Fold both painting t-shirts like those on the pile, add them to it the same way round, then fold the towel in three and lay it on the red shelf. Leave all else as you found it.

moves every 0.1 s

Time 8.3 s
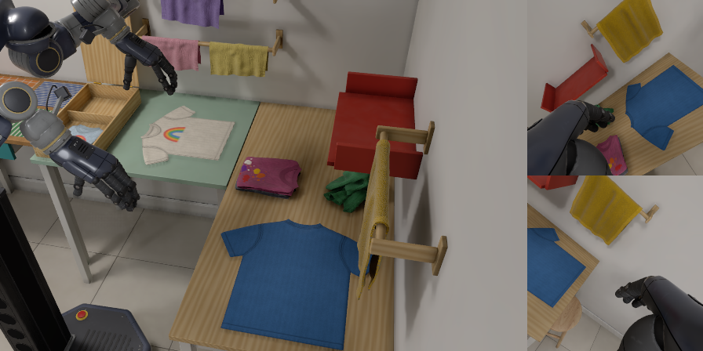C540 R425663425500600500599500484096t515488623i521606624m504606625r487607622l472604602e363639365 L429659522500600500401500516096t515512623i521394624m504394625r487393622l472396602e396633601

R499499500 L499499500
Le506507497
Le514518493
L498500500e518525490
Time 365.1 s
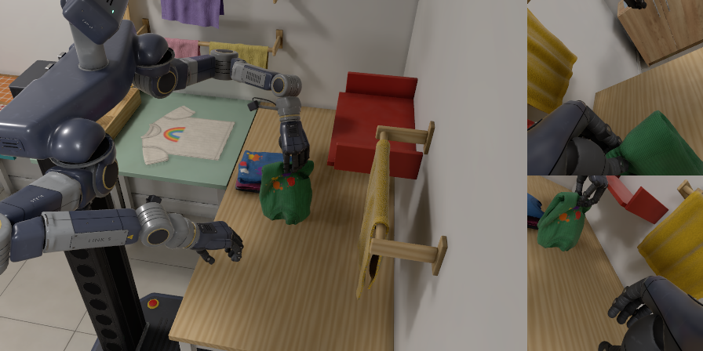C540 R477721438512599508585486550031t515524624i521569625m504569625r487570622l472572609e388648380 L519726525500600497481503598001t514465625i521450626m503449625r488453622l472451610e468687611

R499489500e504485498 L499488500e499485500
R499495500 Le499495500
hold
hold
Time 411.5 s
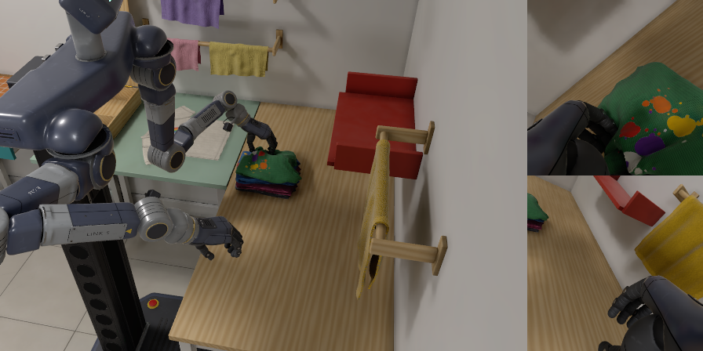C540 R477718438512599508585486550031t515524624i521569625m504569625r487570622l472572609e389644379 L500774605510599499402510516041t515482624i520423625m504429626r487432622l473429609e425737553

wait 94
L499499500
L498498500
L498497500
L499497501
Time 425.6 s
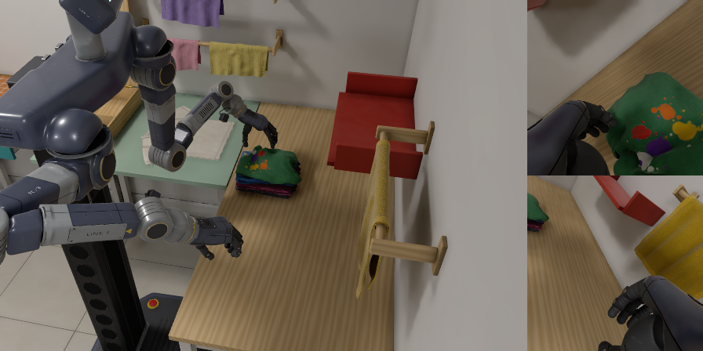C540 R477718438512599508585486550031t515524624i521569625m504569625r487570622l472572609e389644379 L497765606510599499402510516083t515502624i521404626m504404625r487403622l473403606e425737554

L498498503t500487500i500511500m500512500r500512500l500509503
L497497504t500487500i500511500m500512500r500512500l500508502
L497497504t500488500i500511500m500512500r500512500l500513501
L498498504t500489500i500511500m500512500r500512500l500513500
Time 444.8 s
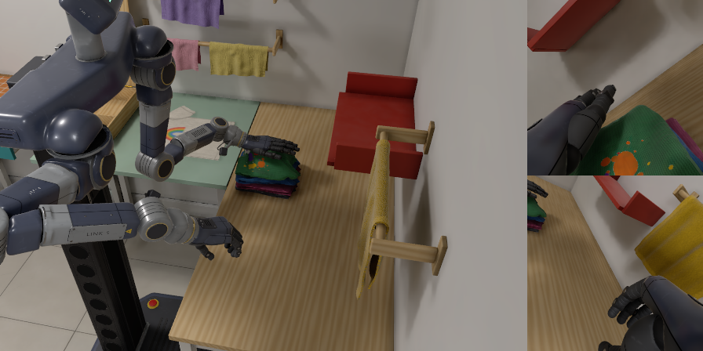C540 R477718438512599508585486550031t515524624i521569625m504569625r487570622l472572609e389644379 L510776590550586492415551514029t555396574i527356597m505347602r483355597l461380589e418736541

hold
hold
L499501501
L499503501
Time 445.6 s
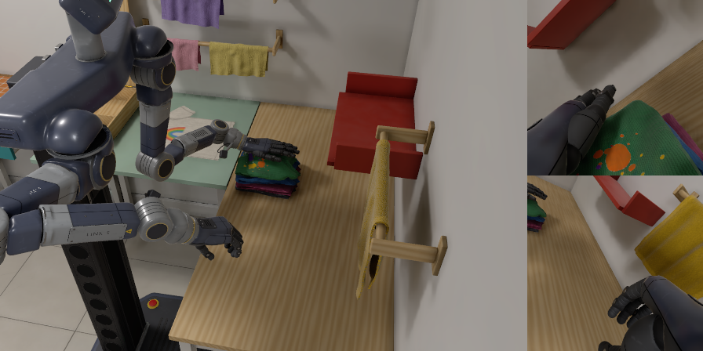C540 R477718438512599508585486550031t515524624i521569625m504569625r487570622l472572609e389644379 L510779590550586492415551514029t555396574i527356597m505347602r483355597l461380589e418736541

L499505500
L499506500
L499506500
L499505501
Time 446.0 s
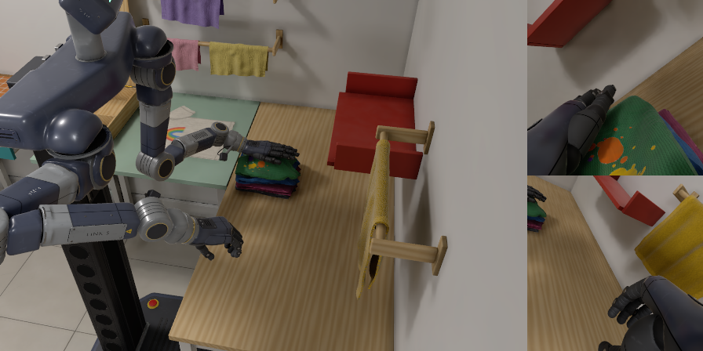C540 R477718438512599508585486550031t515524624i521569625m504569625r487570622l472572609e389644379 L510781590550586492415551514029t555396574i527356597m505347602r483355597l461380589e418736541

L499505501
L499505501
L499505501
L500505501
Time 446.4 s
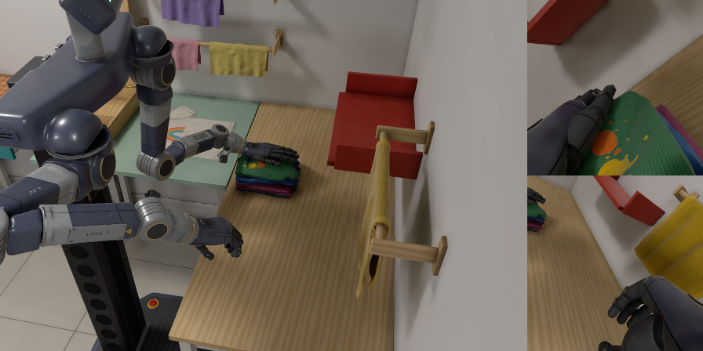C540 R477718438512599508585486550031t515524624i521569625m504569625r487570622l472572609e389644379 L510784590550586492415551514029t555396574i527356597m505347602r483355597l461380589e419736542

L500505500
L499505500
L499505500
L499506501
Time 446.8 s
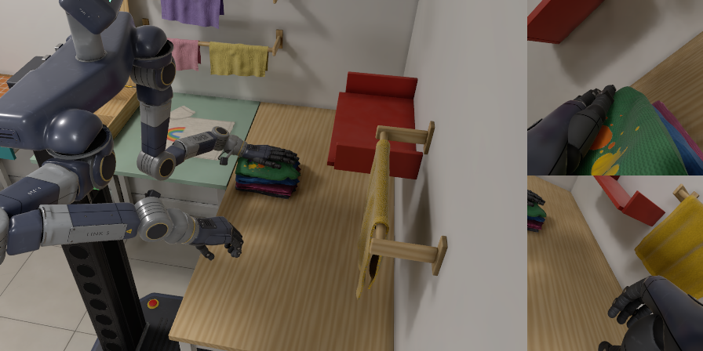C540 R477718438512599508585486550031t515524624i521569625m504569625r487570622l472572609e389644379 L510786590550586492415551514029t555396574i527356597m505347602r483355597l461380589e419736542

L499506501
L499505501
L499505500
L499505500
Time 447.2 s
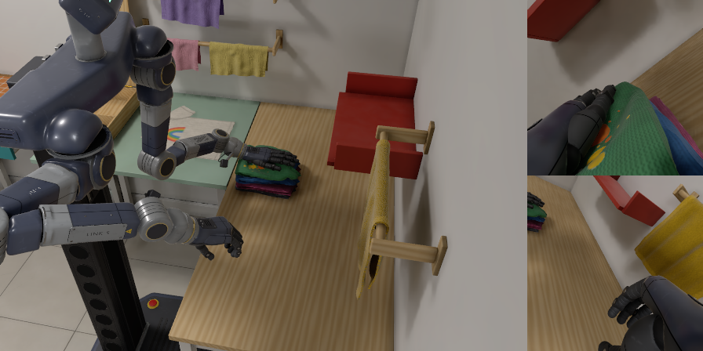C540 R477718438512599508585486550031t515524624i521569625m504569625r487570622l472572609e389644379 L510789590550586492415551514029t555396574i527356597m505347602r483355597l461380589e419736543

L499506500
L499506500
L499506500
L499506501l499497496
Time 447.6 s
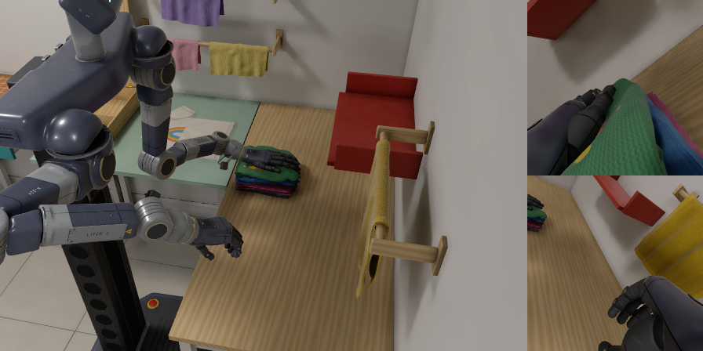C540 R477718438512599508585486550031t515524624i521569625m504569625r487570622l472572609e389644379 L510791590550586492415551514029t555396574i527356597m505347602r483355597l461380588e419736544

L499505501l499497495
Lt500500501l499497495
L500502500l499497495
Ll500499497
Ll500499497
L499501501l500499496
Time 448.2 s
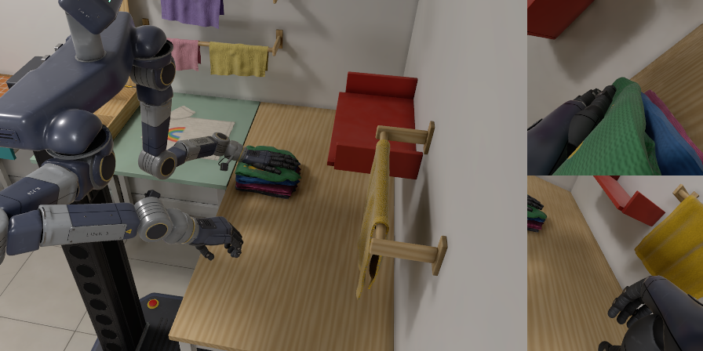C540 R477718438512599508585486550031t515524624i521569625m504569625r487570622l472572609e389644379 L510792590550586492415551514030t555396575i527356597m505347602r483355597l461378587e420736544

Lt501500500l499498495
Ll499496492
Lt501501500l500499499
Lt501501500r499500500l500502504
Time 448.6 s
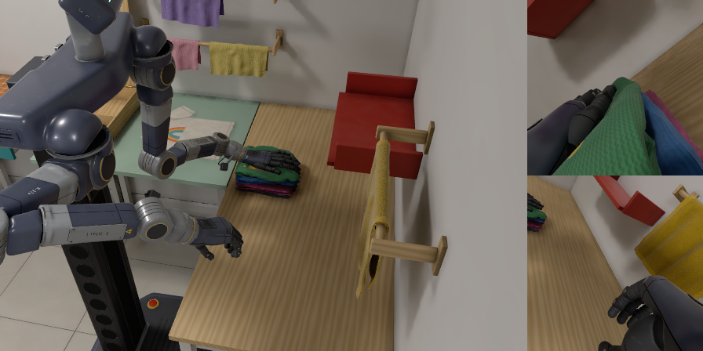C540 R477718438512599508585486550031t515524624i521569625m504569625r487570622l472572609e389644379 L510792590550586492415551514030t556396574i527356597m505347602r483355597l460375580e420736544

Lt500500501
Ll500501503
Lt499499500
hold
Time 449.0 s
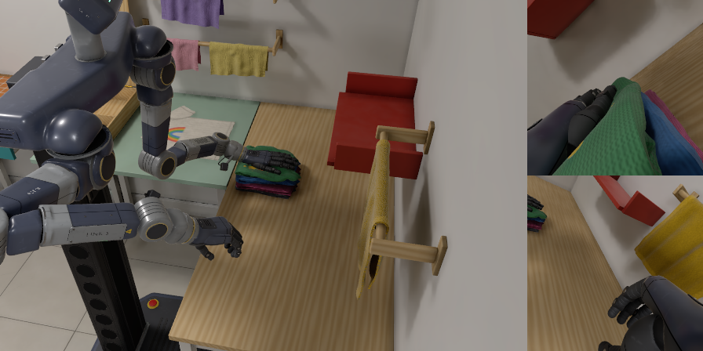C540 R477718438512599508585486550031t515524624i521569625m504569625r487570622l472572609e389644379 L510792590550586492415551514030t556396575i527356597m505347602r482355597l460377585e420736544

hold
Lt501500500
hold
Lt502501500l500500499
Lt499500500l500500499
Lt499500500l500500498
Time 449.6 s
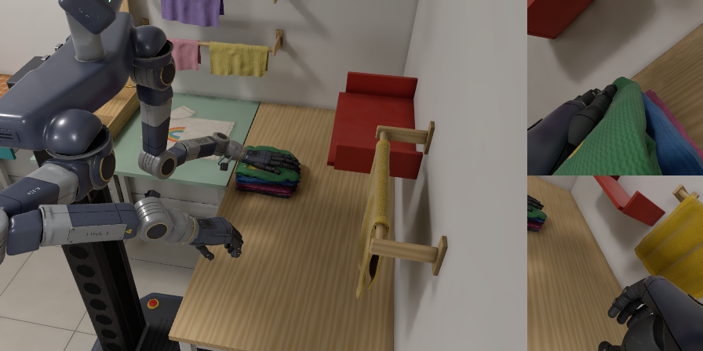C540 R477718438512599508585486550031t515524624i521569625m504569625r487570622l472572609e389644379 L510792590550586492415551514030t557396574i527356597m505347602r482355597l460378586e420736544

Lt498500500l500501499
Lt499500500l500501498
Ll500500497
Ll500497493
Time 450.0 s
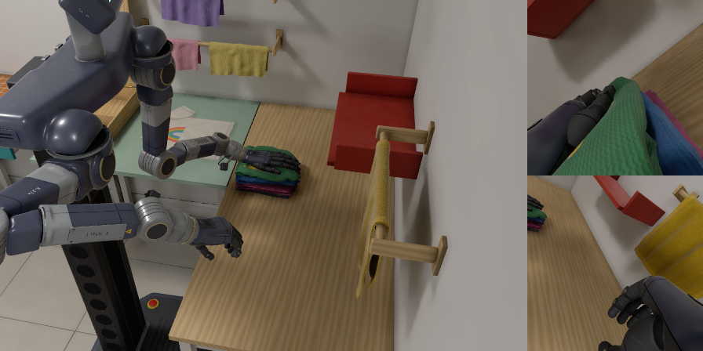C540 R477718438512599508585486550031t515524624i521569625m504569625r487570622l472572609e389644379 L510792590550586492415551514030t555396574i527356597m505347602r482355597l460379586e420737544

Lr501500500l499495493
Ll500497498
Ll499498499
Ll500502505
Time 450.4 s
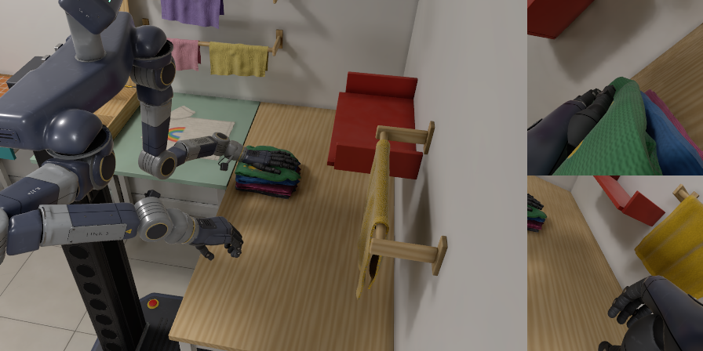C540 R477718438512599508585486550031t515524624i521569625m504569625r487570622l472572609e389644379 L510792590550586492415551514030t555396574i527356597m505347602r483355597l460375581e420737544

Lt500500501l500502503
Lr500500501l501503504
Ll500501500
Ll500499499
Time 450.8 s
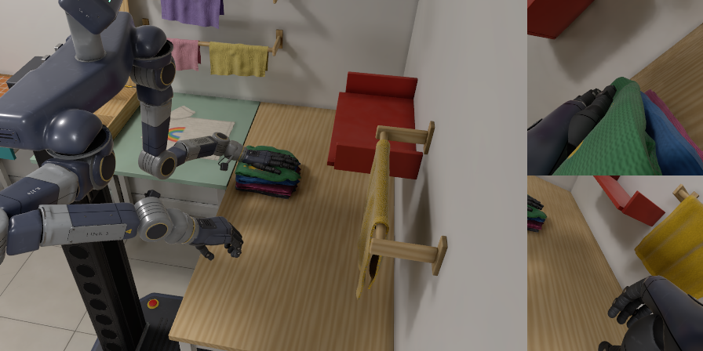C540 R477718438512599508585486550031t515524624i521569625m504569625r487570622l472572609e389644379 L510792590550586492415551514030t556396575i527356597m505347602r483355597l460379587e420736544

Ll500498497
Ll500498496
Lr499500500
Lr499500499l499498496
Ll499498496
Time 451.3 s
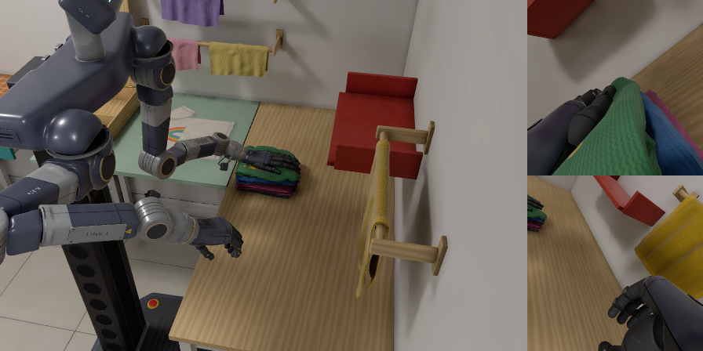C540 R477718438512599508585486550031t515524624i521569625m504569625r487570622l472572609e389644379 L510792590550586492415551514030t555396575i527356597m505347602r482355598l461378586e420736544

Lt500500499l499498495
Ll499498495
Ll499497494
Ll499496493
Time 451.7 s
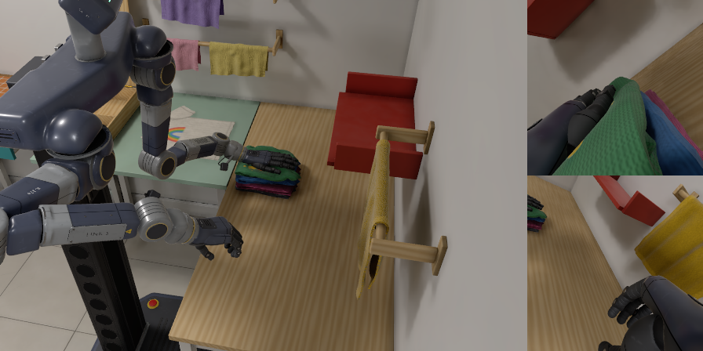C540 R477718438512599508585486550031t515524624i521569625m504569625r487570622l472572609e389644379 L510792590550586492415551514030t555396574i527356597m505347602r482355597l460376585e420736544

Ll499496491
L499500500l499496492
L499495500l500501501
L500490501499500499500t500500501l501504507
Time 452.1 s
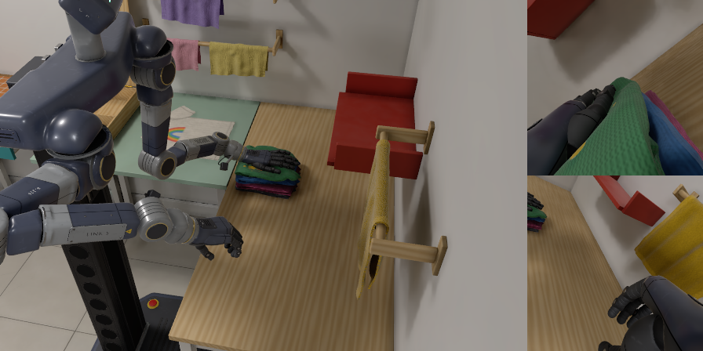C540 R477718438512599508585486550031t515524624i521569625m504569625r487570622l472572609e389644379 L510791590550586492415551514030t555396574i527356597m505347602r482355597l459372577e419736544

L500486501t499500501
L499483500t499500501
L499481500
L499478500t501500500
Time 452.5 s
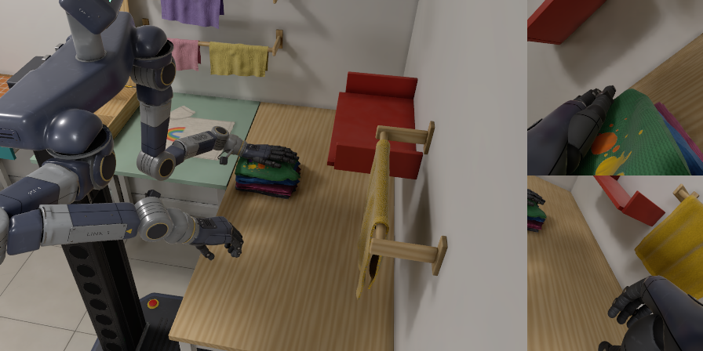C540 R477718438512599508585486550031t515524624i521569625m504569625r487570622l472572609e389644379 L510784590551586492415551514030t555396575i527356597m505347602r482355597l460377585e418736542

L499476500
L499476499
L499476498
L499477497t501500500
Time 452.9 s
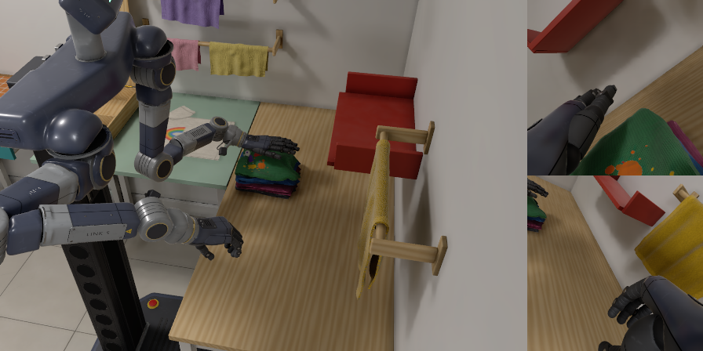C540 R477718438512599508585486550031t515524624i521569625m504569625r487570622l472572609e389644379 L510773589551586492415551514030t556396575i527356597m505347602r482355597l460377585e417736540

L498480497
L498483497t499500500
L499485498t497499500
L499487498
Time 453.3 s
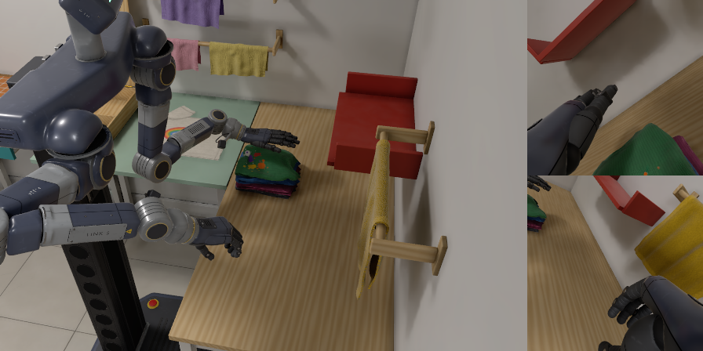C540 R477718438512599508585486550031t515524624i521569625m504569625r487570622l472572609e389644379 L510765588551586492415551514030t556396575i527356597m505347602r482355597l460377585e416735538

L499493499t499499500
L499498500
hold
hold
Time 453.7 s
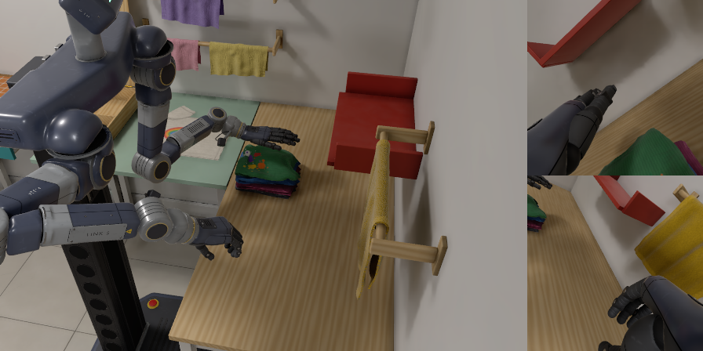C540 R477718438512599508585486550031t515524624i521569625m504569625r487570622l472572609e389644379 L510764587551586491415551514030t556396574i527356597m505347602r482355597l460377585e416735538

R503501498501499498500t500491500i500509500m500509500r500509500l500509500 L499490496499502499500t501500500
R507503496501499496500t500483500i500517500m500516500r500516500l500517500 L499480491499505498500t499500500
R508504494502499496500t500484500i500516500m500516500r500516500l501514500 L500476488500506498500t501500500
R509504494503498496500 L501476486500506498500t499500500
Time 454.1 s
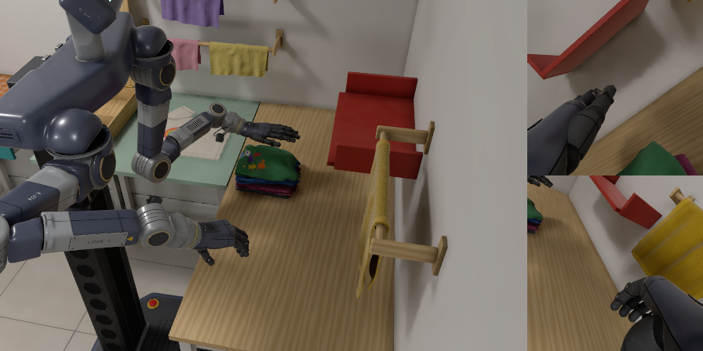C540 R480719436516598510584481551059t515510625i521584625m504584625r487584622l472587610e388649378 L510757583552585488417553518030t556396574i527356597m505347602r482355597l460377585e416735538

R510504494503498495500l500503499 L501478482499507498500
R510503494503498494500 L501481478499509498500t499500500
R511504494504498494500 L502483474499511499500
R512504493504498494500 L503484469499512499500
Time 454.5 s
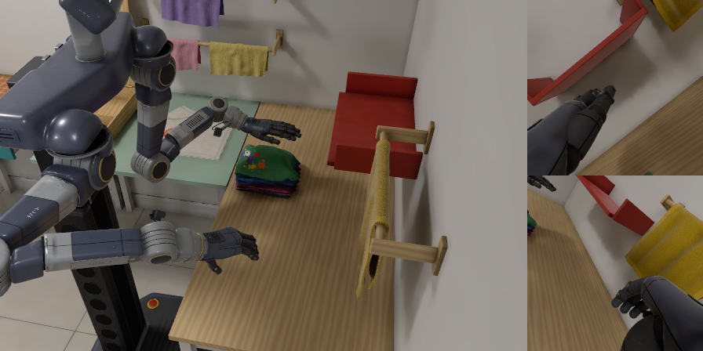C540 R485721433524596516580471553066t515506624i521587625m504587625r487587622l472590609e385664378 L511748573552583480422555529030t555396574i527356597m505347602r482355597l460377585e415735539

R513504492504498493500 L503485463499513499500e499500500
R513505492505497492500 L504487457499515499500e499500500
R513505493505497492500 L505489455499515498500
R514505493505497493500 L505491453499515498500
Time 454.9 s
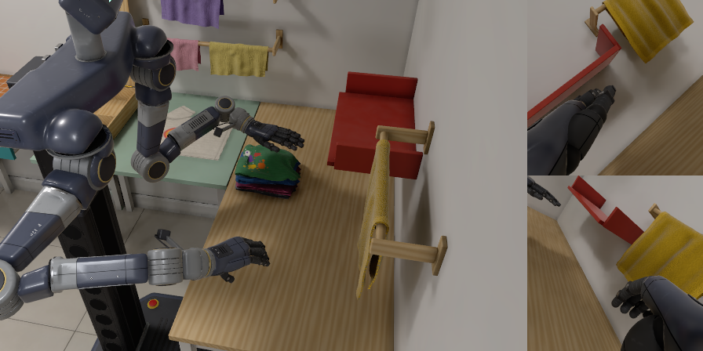C540 R492723430534591524574459553066t515506624i521587625m504587625r487587622l472590609e383682382 L513742554547582469431557544030t555396574i527356597m505347602r482355597l460377585e414735540

R514505493505498493500 L506495454499514499500
R514505493505498493500e506528510 L507498457499513499500
R513504493504497494500e508523508 L507500460499512499500
R512504494504497495500 L507500462499511499500
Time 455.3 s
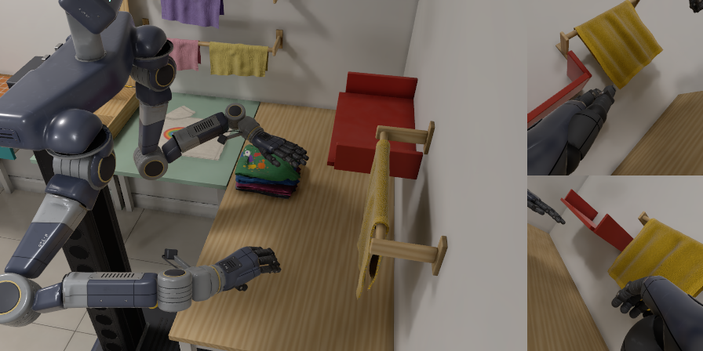C540 R498726427541585532567448552066t515506624i521587625m504587625r487587622l472590609e385696386 L516741534541582459442558557030t555396574i527356597m505347602r482355597l460377585e414736544

R511504494504498495500 L507500465499510499500
R510504495503499495500 L507499468499509499500
R509503495503499496500 L507499472499508499500
R508503496503498496500 L506500475499507500500
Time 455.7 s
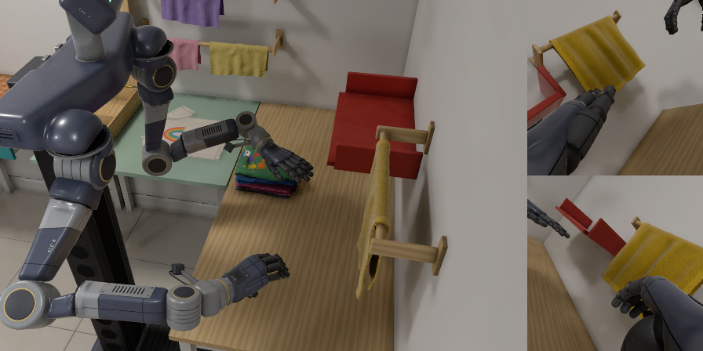C540 R504727424546580538562440551066t515506624i521587625m504587625r487587622l472590609e389704390 L519741518535581453451559564030t555396574i527356597m505347602r482355597l460377585e418737551

R507502497503498496500 L505500477500506500500
R506502497502499497500 L505499479500505499500
R503501499 L503499488499503499500
L500499497
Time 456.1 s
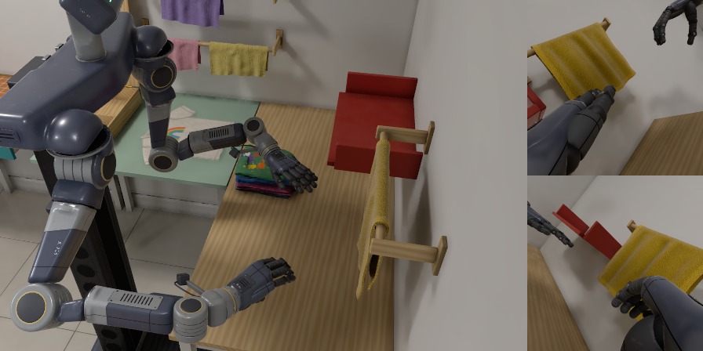C540 R507729423549577542558436550066t515506624i521587625m504587625r487587622l472590609e392708392 L521741509532581450456559568030t555396574i527356597m505347602r482355597l460377585e423737555

R499499501
hold
L499500502500500500500
hold
Lt504502501i500502502
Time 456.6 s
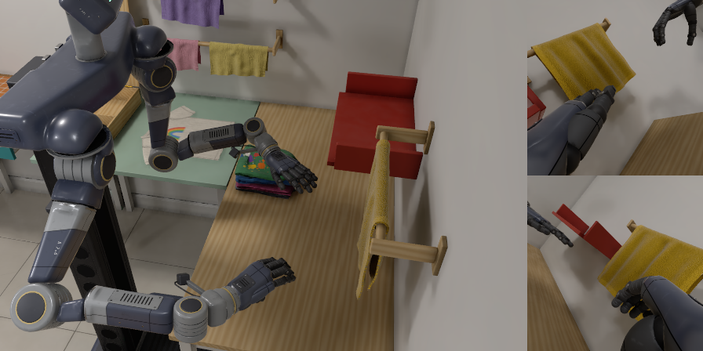C540 R507728422549577542558436550066t515506624i521587625m504587625r487587622l472590609e392707392 L521741509532581450456559568030t555396574i527356597m505347602r482355597l460377585e423737555

Lt519519511i498510510m500506506r501502503
L499499501t522547530i496521519m499521516r502510510l502503504
Lt500575543i495527521m499531519r504519516l505507509
Lt456589539i496526516m500531515r504524517l509513513
